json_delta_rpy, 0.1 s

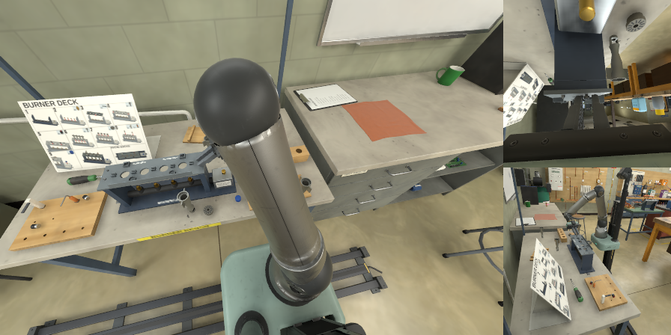R 413 231 172, -18 85 -49, -98 -21 -2, 14. Base. Camera 5 135 635, 59 -12 -80, -20 -98 0

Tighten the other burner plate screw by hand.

{"arm": {"position": {"x": 0.0, "y": 0.2, "z": 0.7}, "rotation": {"roll": -5.5, "pitch": -1.4, "yaw": 0.3}}}
